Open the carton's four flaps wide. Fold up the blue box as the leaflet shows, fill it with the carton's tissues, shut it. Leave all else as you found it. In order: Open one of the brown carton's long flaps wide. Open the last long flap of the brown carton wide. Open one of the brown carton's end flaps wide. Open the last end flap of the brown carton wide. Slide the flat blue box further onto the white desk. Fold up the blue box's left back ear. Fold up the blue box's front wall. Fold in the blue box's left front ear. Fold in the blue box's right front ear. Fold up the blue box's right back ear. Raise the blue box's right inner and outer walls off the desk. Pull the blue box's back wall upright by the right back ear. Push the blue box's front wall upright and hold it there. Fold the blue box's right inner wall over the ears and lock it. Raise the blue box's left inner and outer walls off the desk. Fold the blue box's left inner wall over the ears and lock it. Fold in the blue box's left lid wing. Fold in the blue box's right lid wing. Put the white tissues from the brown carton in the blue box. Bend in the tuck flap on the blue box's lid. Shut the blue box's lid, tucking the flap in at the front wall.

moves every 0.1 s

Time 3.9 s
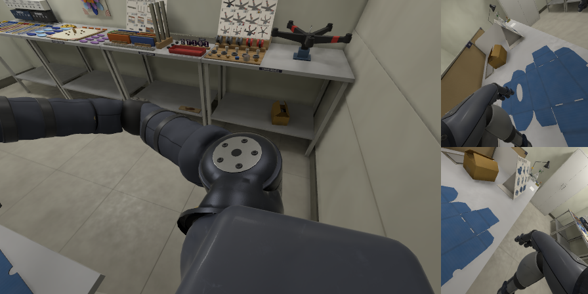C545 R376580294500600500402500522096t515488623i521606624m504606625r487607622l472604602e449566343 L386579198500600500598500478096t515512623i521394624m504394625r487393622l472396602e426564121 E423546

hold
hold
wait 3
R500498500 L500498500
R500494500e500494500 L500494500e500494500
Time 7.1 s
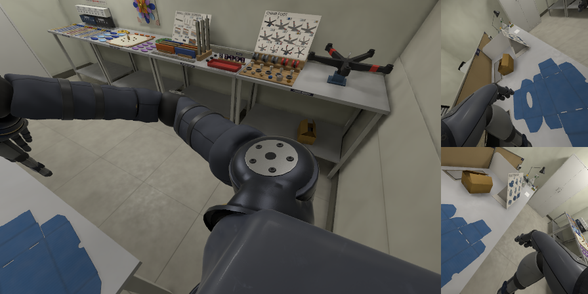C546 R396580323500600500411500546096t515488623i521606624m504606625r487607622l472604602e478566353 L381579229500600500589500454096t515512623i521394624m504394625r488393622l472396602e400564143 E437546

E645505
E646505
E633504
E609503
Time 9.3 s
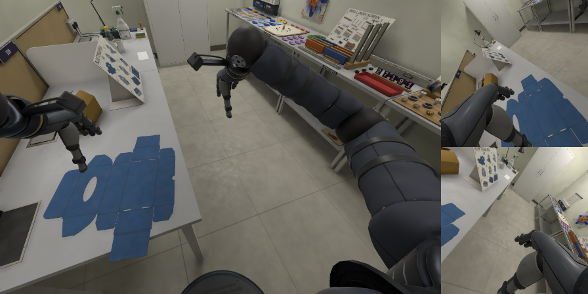C547 R505579372500600500479500598096t515488623i521606624m504606625r487607622l472604602e580565327 L422578323500600500521500402096t515512623i521394624m504394625r487393622l472396602e369563254 E488548

L501500500 B500500422
B500500420
B500500419
B500500419
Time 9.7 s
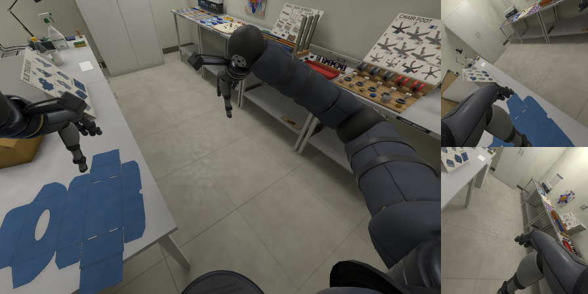C547 R505579372500600500479500598096t515488623i521606624m504606625r487607622l472604602e580565327 L422578323500600500521500402096t515512623i521394624m504394625r487393622l472396602e369563254 E488548

B500500421
B500500424
R500500499 B500500429
B500500434
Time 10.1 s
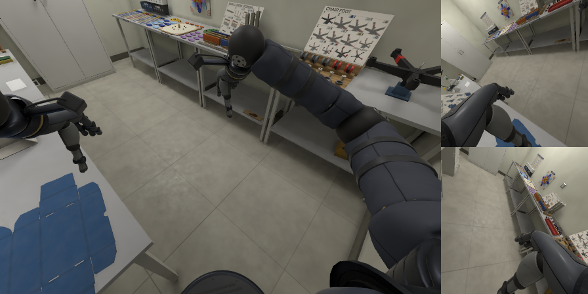C547 R505579372500600500479500598096t515488623i521606624m504606625r487607622l472604602e580565327 L422578323500600500521500402096t515512623i521394624m504394625r488393622l472396602e369563254 E488548

B500500441
B500500449
L499500499 B500500458
R499500500 B500500467
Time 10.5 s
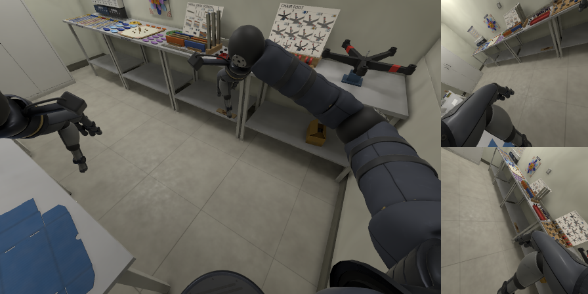C547 R505579372500600500479500598096t515488623i521606624m504606625r487607622l472604602e580565327 L422578323500600500521500402096t515512623i521394624m504394625r488393622l472396602e368563254 E488548

R498500500 B500500477
L499500499 B500500487
R498499499
L499500499 B500500499
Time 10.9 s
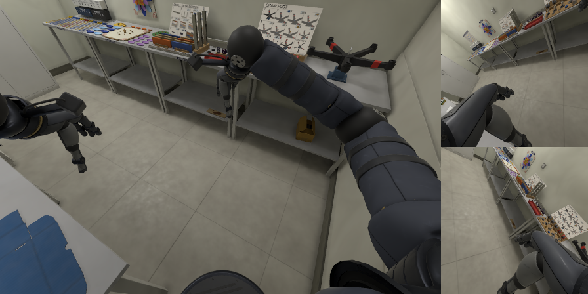C547 R504579372500600500479500598096t515488623i521606624m504606625r487607622l472604602e580565327 L422578323500600500521500402096t515512623i521394624m504394625r487393622l472396602e368563254 E488548

B500500498
B500500496
B500500494
B500500492
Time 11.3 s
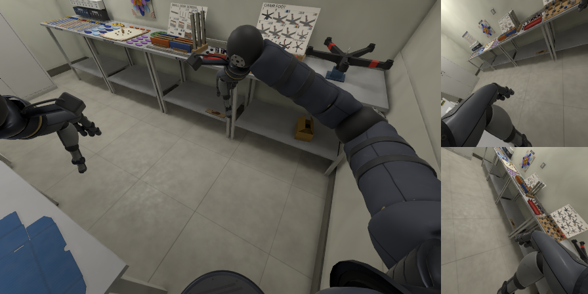C547 R504579372500600500479500598096t515488623i521606624m504606625r487607622l472604602e580565327 L422578323500600500521500402096t515512623i521394624m504394625r487393622l472396602e368563254 E488548

B500500491
R500500500 B500500490
B500500489
B500500487
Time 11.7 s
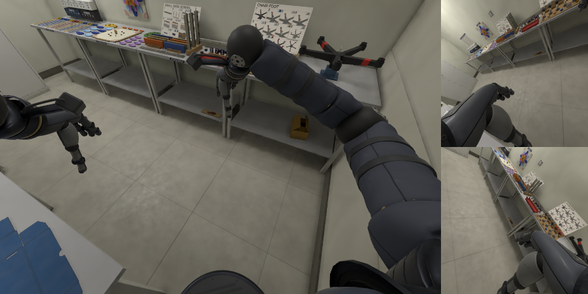C547 R504579372500600500479500598096t515488623i521606624m504606625r487607622l472604602e580565327 L422578323500600500521500402096t515512623i521394624m504394625r487393622l472396602e369563254 E488548

B500500486
B500500485
B500500485
B500500484
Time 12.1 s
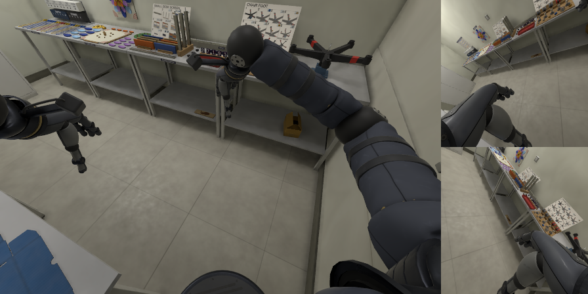C547 R504579372500600500479500598096t515488623i521606624m504606625r487607622l472604602e580565327 L422578323500600500521500402096t515512623i521394624m504394625r487393622l472396602e368563254 E488548

B500500483
B500500482
B500500482
B500500482
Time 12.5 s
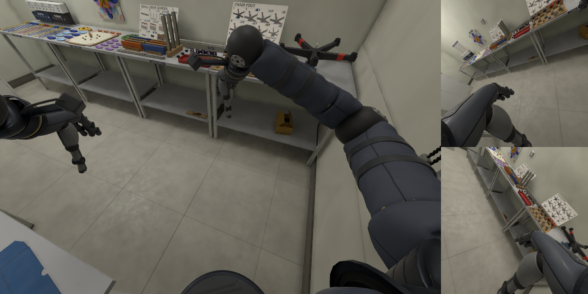C547 R504579372500600500479500598096t515488623i521606624m504606625r487607622l472604602e580565327 L422578323500600500521500402096t515512623i521394624m504394625r487393622l472396602e368563254 E488548

B500500483
B500500483
B500500482
B500500482
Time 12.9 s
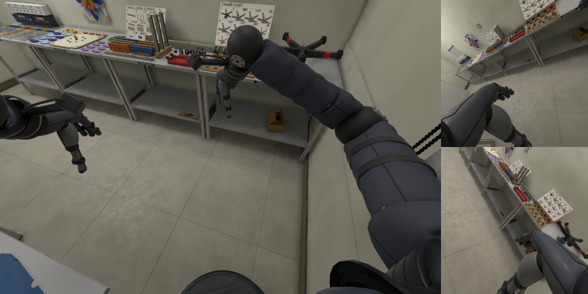C547 R504579372500600500479500598096t515488623i521606624m504606625r487607622l472604602e580565327 L422578323500600500521500402096t515512623i521394624m504394625r487393622l472396602e369563254 E488548

B500500483
B500500484
B500500485
B500500486
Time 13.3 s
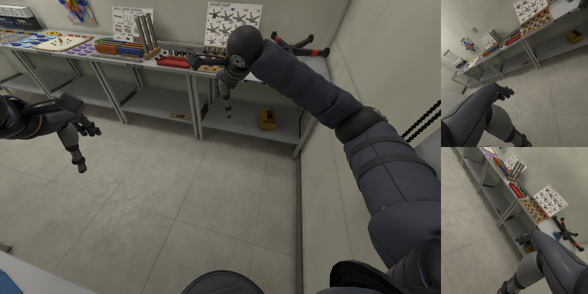C547 R504579372500600500479500598096t515488623i521606624m504606625r487607622l472604602e580565327 L422578323500600500521500402096t515512623i521394624m504394625r487393622l472396602e368563254 E488548

B500500486
B500500487
B500500488
B500500490
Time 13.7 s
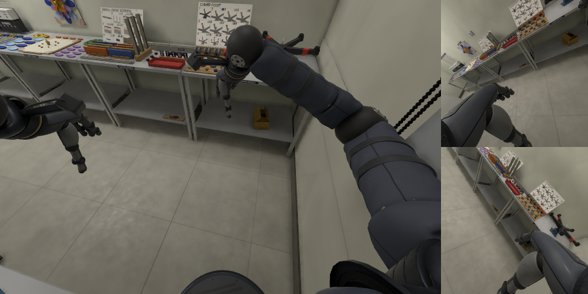C547 R504579372500600500479500598096t515488623i521606624m504606625r487607622l472604602e580565327 L422578323500600500521500402096t515512623i521394624m504394625r487393622l472396602e368563254 E488548

B500500491
B500500493
B500500494
B500500496
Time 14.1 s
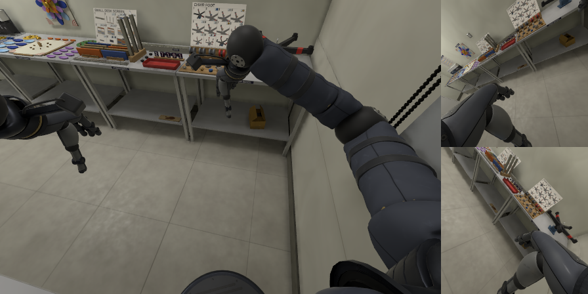C547 R504579372500600500479500598096t515488623i521606624m504606625r487607622l472604602e580565327 L422578323500600500521500402096t515512623i521394624m504394625r487393622l472396602e368563254 E488548

B500500497
hold
hold
hold
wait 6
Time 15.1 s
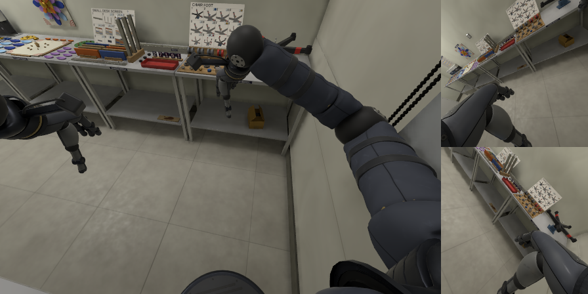C547 R504579372500600500479500598096t515488623i521606624m504606625r487607622l472604602e580565327 L422578323500600500521500402096t515512623i521394624m504394625r487393622l472396602e369563254 E488548

hold
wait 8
B501500500
B506500501
B515500503
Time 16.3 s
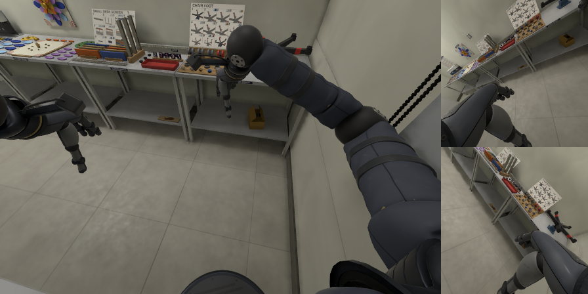C547 R504579372500600500479500598096t515488623i521606624m504606625r487607622l472604602e580565327 L422578323500600500521500402096t515512623i521394624m504394625r488393622l472396602e368563254 E488548

B524500504
B533500506
B541500507
B548500509
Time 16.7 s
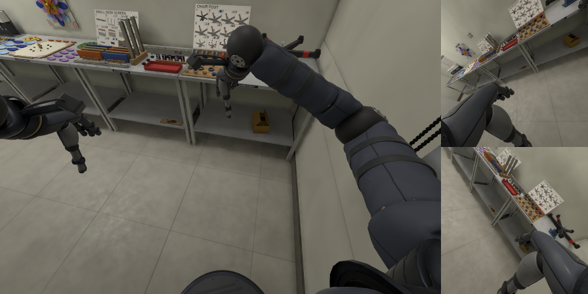C547 R504579372500600500479500598096t515488623i521606624m504606625r487607622l472604602e581565325 L422578323500600500521500402096t515512623i521394624m504394625r488393622l472396602e369563252 E488548

B554501510
B559501511
B564501510
B567501510
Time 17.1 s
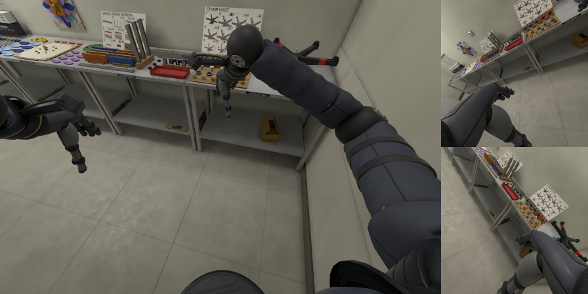C547 R504579372500600500479500598096t515488623i521606624m504606625r487607622l472604602e581565323 L422578323500600500521500402096t515512623i521394624m504394625r487393622l472396602e369563251 E488548

B570501511
B571501511
B571501511
B569501511
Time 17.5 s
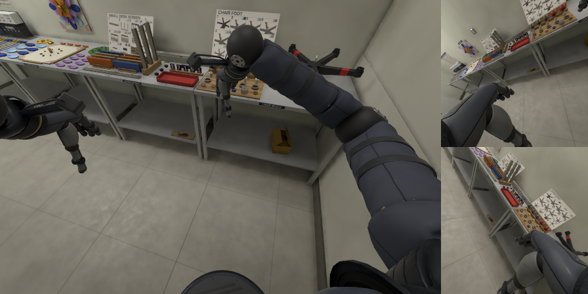C547 R504579372500600500479500598096t515488623i521606624m504606625r487607622l472604602e581565323 L422578323500600500521500402096t515512623i521394624m504394625r487393622l472396602e369563250 E488548

B567500511
B563500510
B558501511
B553501511
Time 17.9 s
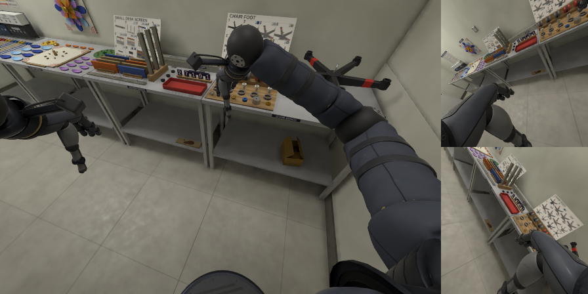C547 R504579372500600500479500598096t515488623i521606624m504606625r487607622l472604602e581565323 L422578323500600500521500402096t515512623i521394624m504394625r487393622l472396602e369563251 E488548

B547500507
B539500504
B531500505
B523500505
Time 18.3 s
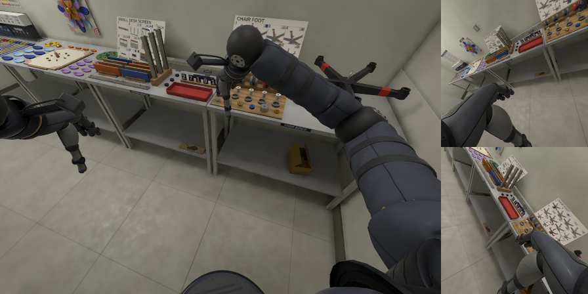C547 R504579372500600500479500598096t515488623i521606624m504606625r487607622l472604602e580565325 L422578323500600500521500402096t515512623i521394624m504394625r488393622l472396602e369563252 E488548

B514500503
hold
hold
hold
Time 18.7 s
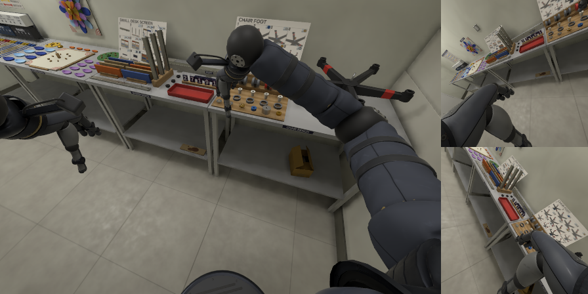C547 R504579372500600500479500598096t515488623i521606624m504606625r487607622l472604602e580565327 L422578323500600500521500402096t515512623i521394624m504394625r487393622l472396602e368563254 E488548

hold
hold
hold
hold
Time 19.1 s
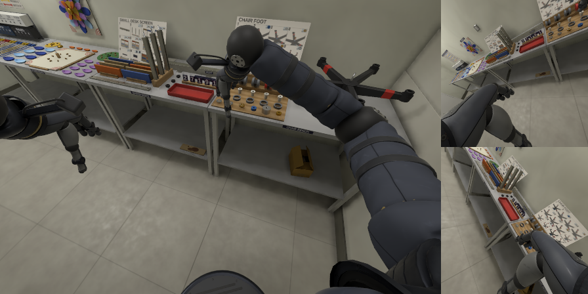C547 R504579372500600500479500598096t515488623i521606624m504606625r487607622l472604602e580565327 L422578323500600500521500402096t515512623i521394624m504394625r487393622l472396602e369563254 E488548

hold
B500500501
B502500504
B503500509
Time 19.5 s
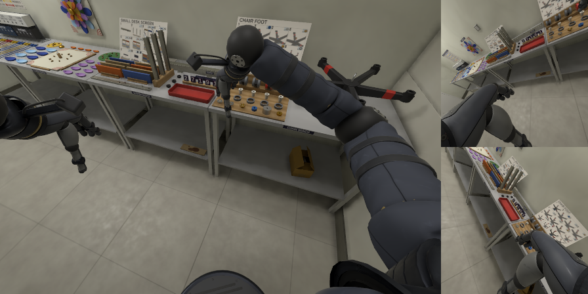C547 R504579372500600500479500598096t515488623i521606624m504606625r487607622l472604602e580565327 L422578323500600500521500402096t515512623i521394624m504394625r488393622l472396602e368563254 E488548

B505500514
B506500518
B508500522
R499500500 B509500526
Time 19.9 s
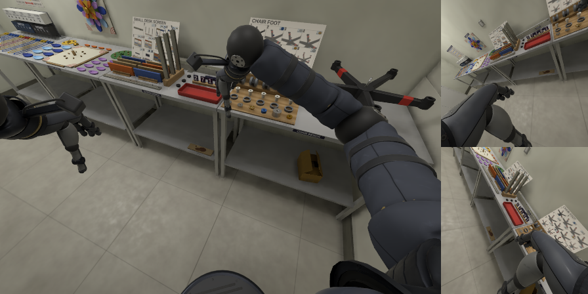C547 R504579372500600500479500598096t515488623i521606624m504606625r487607622l472604602e581565326 L422578323500600500521500402096t515512623i521394624m504394625r488393622l472396602e369563255 E488548

B511500530
L499500500 B513500534
B514500538
B515501542
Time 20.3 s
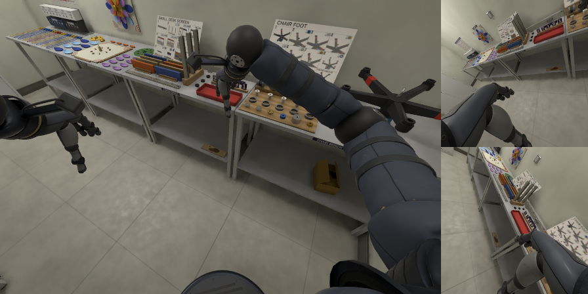C547 R504579372500600500479500598096t515488623i521606624m504606625r487607622l472604602e581565325 L422578323500600500521500402096t515512623i521394624m504394625r488393622l472396602e369563255 E488548

B516501546
L499500499 B518501549
R499500500 B520501552
B521501556
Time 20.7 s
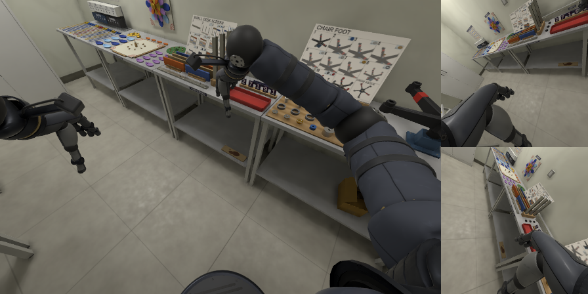C547 R504579372500600500479500598096t515488623i521606624m504606625r487607622l472604602e582565324 L421578323500600500521500402096t515512623i521394624m504394625r488393622l472396602e369563255 E488548

B521501560
B523501563
R499499499 B524502566
B525502569
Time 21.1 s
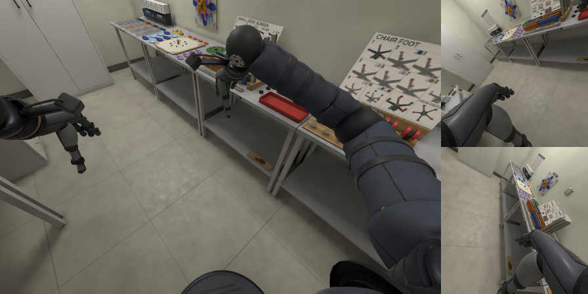C547 R504579372500600500479500598096t515488623i521606624m504606625r487607622l472604602e582565324 L421578323500600500521500402096t515512623i521394624m504394625r487393622l472396602e369563256 E488548

B526502571
B527502572
L500500499 B527502575
B528502577
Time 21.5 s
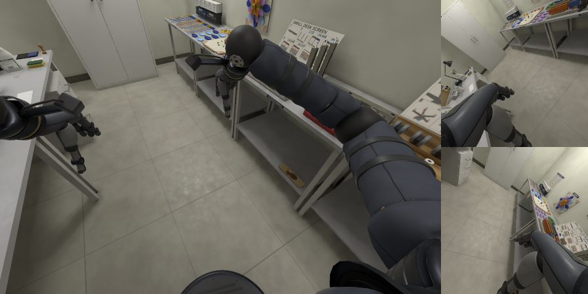C547 R504579372500600500479500598096t515488623i521606624m504606625r487607622l472604602e582565323 L422578323500600500521500402096t515512623i521394624m504394625r487393622l472396602e369563256 E488548

B529502580
B530503582
L499500500 B531503584
B531503583
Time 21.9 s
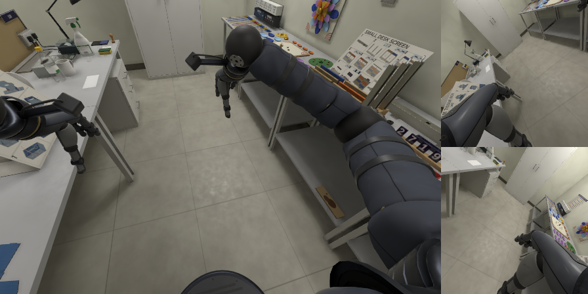C547 R504579372500600500479500598096t515488623i521606624m504606625r487607622l472604602e583565323 L421578323500600500521500402096t515512623i521394624m504394625r488393622l472396602e370563256 E488548

B531503583
B531503585
B532503586
B532503587
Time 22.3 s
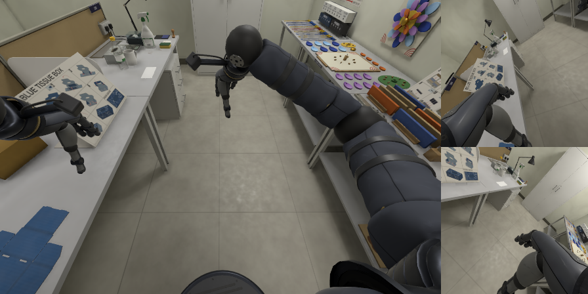C547 R504579372500600500479500598096t515488623i521606624m504606625r487607622l472604602e583565323 L421578323500600500521500402096t515512623i521394624m504394625r487393622l472396602e370563256 E488548

R499500500 B532503587
B532503587
B532503587
B531503587
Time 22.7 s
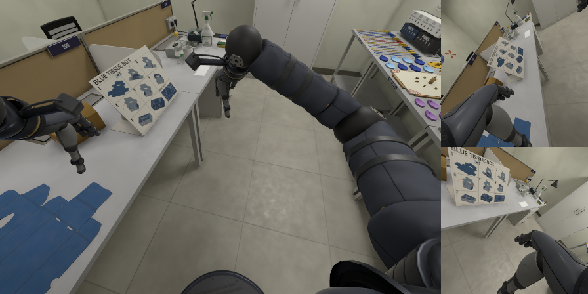C547 R503579372500600500479500598096t515488623i521606624m504606625r487607622l472604602e583565323 L421578323500600500521500402096t515512623i521394624m504394625r487393622l472396602e370563256 E488548

B531503586
B531503585
B531503584
B530503583
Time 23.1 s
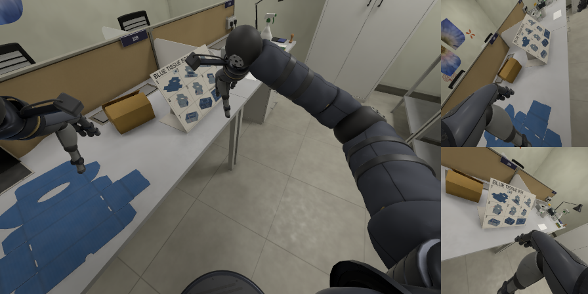C547 R503579372500600500479500598096t515488623i521606624m504606625r487607622l472604602e583565323 L421578323500600500521500402096t515512623i521394624m504394625r487393622l472396602e370563256 E488548

B530503582
B529503580
B529503578
B528503575
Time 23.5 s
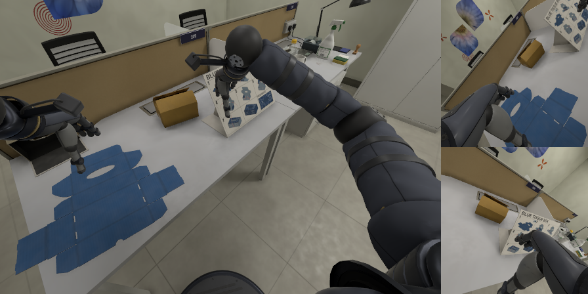C547 R503579372500600500479500598096t515488623i521606624m504606625r487607622l472604602e583565323 L421578323500600500521500402096t515512623i521394624m504394625r487393622l472396602e370563255 E488548

B527503573
B526503570
B525503567
B524503563
